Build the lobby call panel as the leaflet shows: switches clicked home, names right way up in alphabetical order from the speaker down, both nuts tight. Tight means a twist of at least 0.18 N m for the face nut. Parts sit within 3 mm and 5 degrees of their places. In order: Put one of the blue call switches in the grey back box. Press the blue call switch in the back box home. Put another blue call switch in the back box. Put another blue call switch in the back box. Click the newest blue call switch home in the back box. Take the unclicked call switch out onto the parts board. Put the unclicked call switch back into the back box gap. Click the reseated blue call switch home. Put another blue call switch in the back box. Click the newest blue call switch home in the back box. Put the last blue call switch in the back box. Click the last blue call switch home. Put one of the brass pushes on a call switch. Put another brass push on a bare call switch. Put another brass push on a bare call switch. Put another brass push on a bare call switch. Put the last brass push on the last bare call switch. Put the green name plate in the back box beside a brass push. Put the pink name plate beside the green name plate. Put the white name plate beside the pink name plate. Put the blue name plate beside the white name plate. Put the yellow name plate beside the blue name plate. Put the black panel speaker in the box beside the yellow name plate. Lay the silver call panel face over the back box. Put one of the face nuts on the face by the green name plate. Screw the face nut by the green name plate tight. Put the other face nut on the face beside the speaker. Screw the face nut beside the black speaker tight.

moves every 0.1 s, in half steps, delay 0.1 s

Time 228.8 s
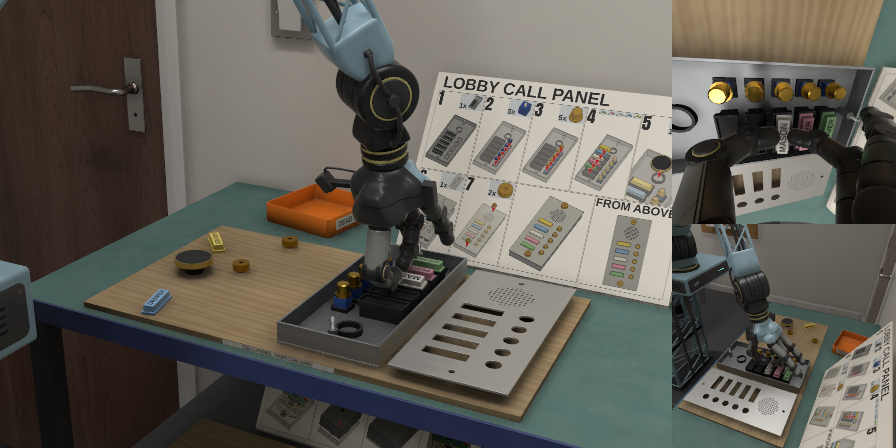C521 R520630543513597519545477586008t500483658i530605671m500514660r470605671e452469492

R500502500496500502500
R500504500
R500504500498500502500
R500504500
R502504500498500500500
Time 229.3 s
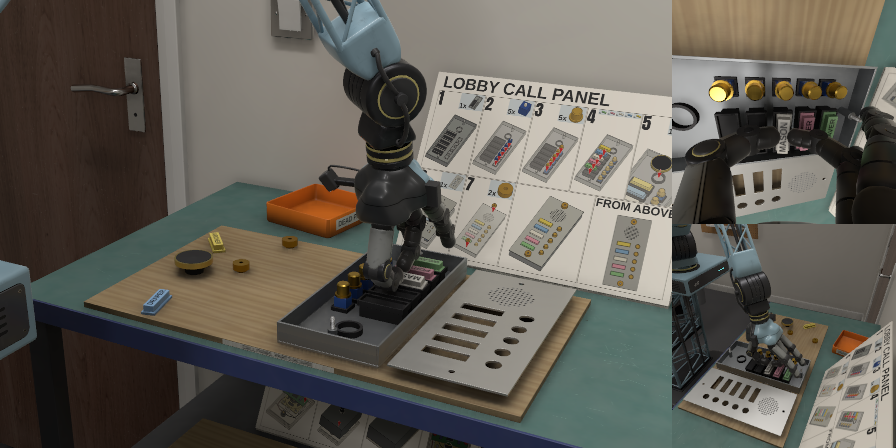C521 R520630543511598517545480587008t500483657i530605671m500514660r470605671e453470493

hold
hold
R500502500
R500498500498500500500
R500494502492500499500
R500488502485500496500
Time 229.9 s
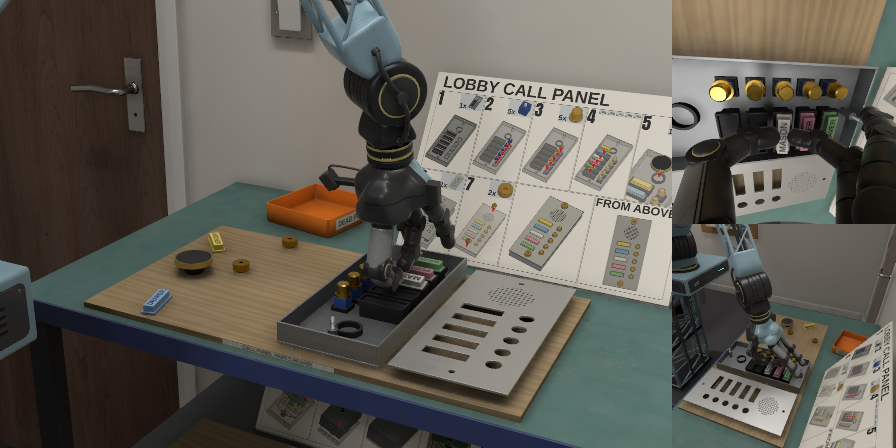C521 R520630543511598516545481587008t500483657i530605671m500514660r470605671e452470494

R500488502485502496500
R498492502487502495500
R500496500492500497500
R500498502496500498500
hold
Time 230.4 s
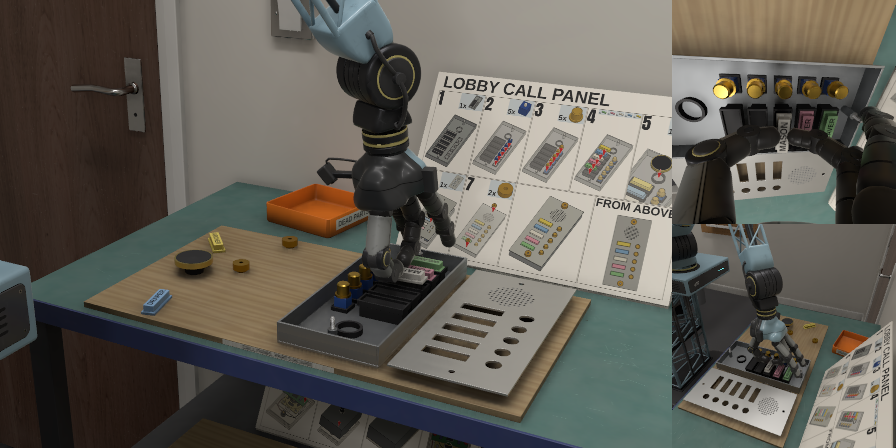C521 R520627543513599506546489588007t500483657i530605671m500514660r470605671e445470503

hold
hold
Rt500502499i500504498m500495498r500504498
hold
hold
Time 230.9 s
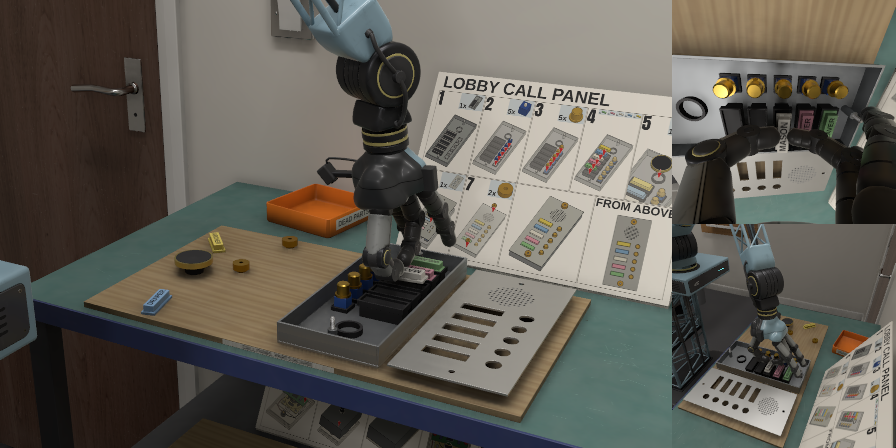C521 R520627543514599505546489588007t500483658i530607670m500514660r470607670e445470504

Ri500503498m500496498r500503498
Ri500503498r500503498
Ri500503498r500503498
Ri500503498r500503498
Ri500503498r500503498
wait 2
R498504498507500491500
R498506496514498484500
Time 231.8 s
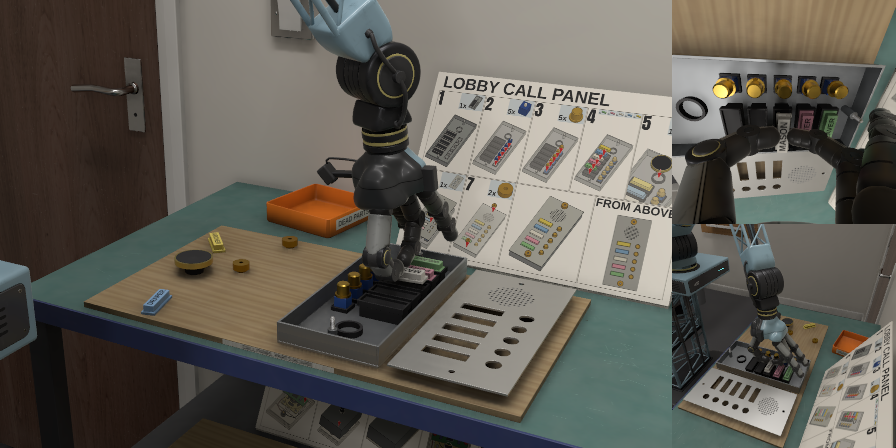C521 R520627543514599505546489588007t500483658i530614666m500514660r470614666e445470504

R499504494513498486500
R504504496507498493500
R504506500
R502504500502500500500
R500502500
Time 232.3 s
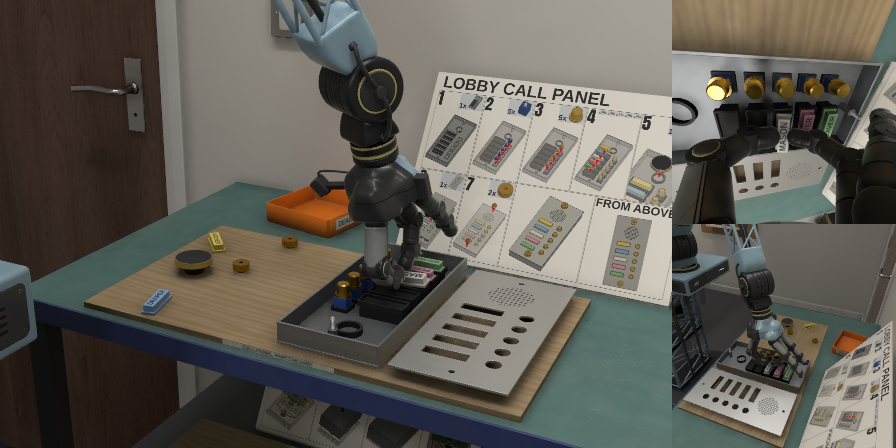C521 R521629543522597513543478588007t500483658i530614666m500514660r470614665e445469500

R498502500
R496502502
R496502502
R498504500503500506500
R502504498505500511500
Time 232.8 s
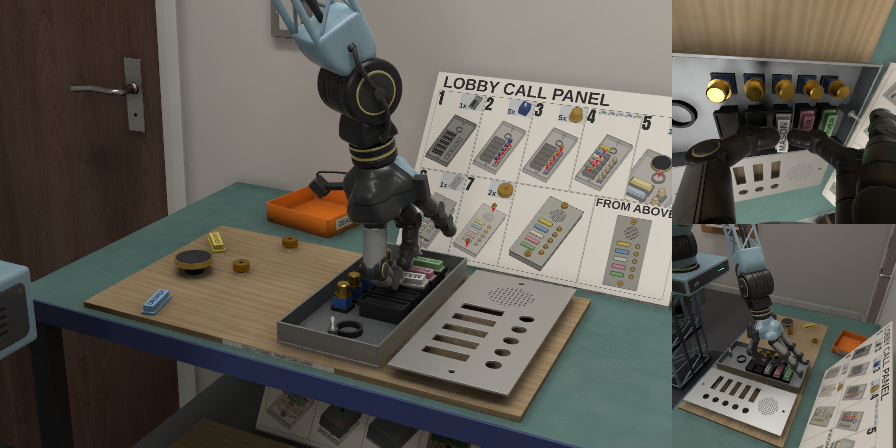C521 R520629543522597513543478587007t500483658i530614666m500514660r470614665e445469499

R504502496503500510500
R502500498499500506500
R500502502493500505500
R502504502489500505500
R502504502489500505500
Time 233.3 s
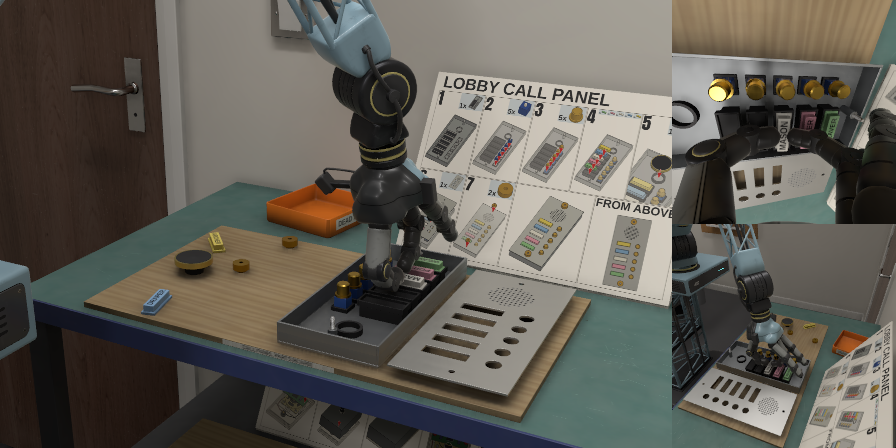C521 R520630543515598513545481587007t500483658i530614666m500514660r470614665e449470497

R500502502492500503500
R500502500
R500502500498500500500
hold
Ri500502498r500503497
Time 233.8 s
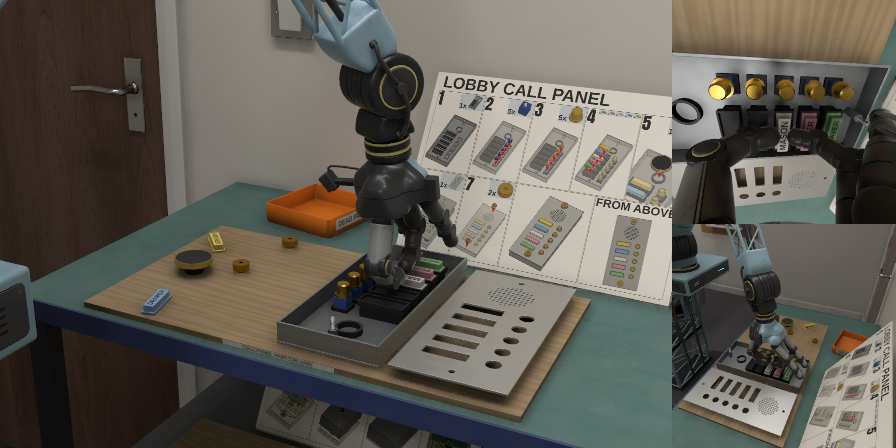C521 R521630543513599508545488588008t500483657i530614666m500514660r470614665e448472501

Ri500502499m500497499r500503498
Rt500501500i500501500m500499500r500501500
Rt500499500i500499501m500501500r500498502
Rr500497502
Rt500498500m500501500
